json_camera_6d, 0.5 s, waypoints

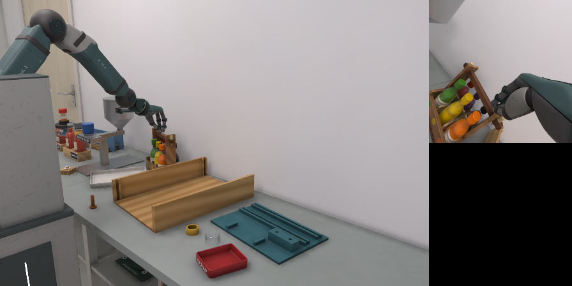R -225 -56 1515, 26 84 48, 51 -54 66, 0, tips 15 41 124, 24 50 125, 6 50 125. Base. Camera 555, 0 -97 -26
{"arm": {"position": [-0.225, -0.056, 1.515], "rotation": [-0.816, -0.072, 0.573, 0.514, -0.542, 0.664], "gripper": 0.000, "thumb": [0.015, 0.041, 0.124], "index": [0.024, 0.050, 0.125], "middle": [0.006, 0.050, 0.125]}, "base": [0.000, 0.000, 0.000]}

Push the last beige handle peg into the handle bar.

{"arm": {"position": [-0.281, -0.041, 1.543], "rotation": [-0.847, 0.054, 0.530, 0.266, -0.819, 0.508], "gripper": 0.000, "thumb": [0.015, 0.044, 0.123], "index": [0.024, 0.048, 0.124], "middle": [0.006, 0.048, 0.124]}, "base": [0.000, 0.000, 0.000]}
